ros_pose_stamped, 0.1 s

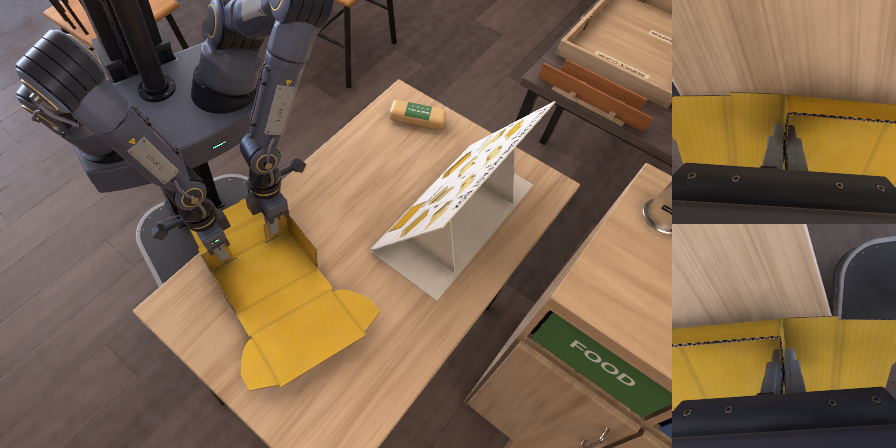R 399 -58 38, 18 8 -98, -98 1 -18, 2. L 399 71 37, 17 -8 -98, 98 0 17, 2. Base. Camera 1026 -155 1086, -45 29 -85, 54 84 0
right_pose: {position: {x: 0.3985, y: -0.0579, z: 0.0376}, orientation: {x: -0.702, y: 0.705, z: -0.036, w: 0.091}}
right_gripper: {position: 0.0023}
left_pose: {position: {x: 0.3993, y: 0.0708, z: 0.0370}, orientation: {x: 0.707, y: 0.701, z: 0.032, w: 0.091}}
left_gripper: {position: 0.0022}
base: {forward: 0.0000, left: 0.0000, turn_left: 0.000}

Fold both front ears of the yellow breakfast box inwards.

right_pose: {position: {x: 0.3949, y: -0.0628, z: 0.0339}, orientation: {x: -0.701, y: 0.702, z: -0.064, w: 0.107}}
right_gripper: {position: 0.0002}
left_pose: {position: {x: 0.3960, y: 0.0747, z: 0.0348}, orientation: {x: 0.706, y: 0.697, z: 0.061, w: 0.111}}
left_gripper: {position: 0.0000}
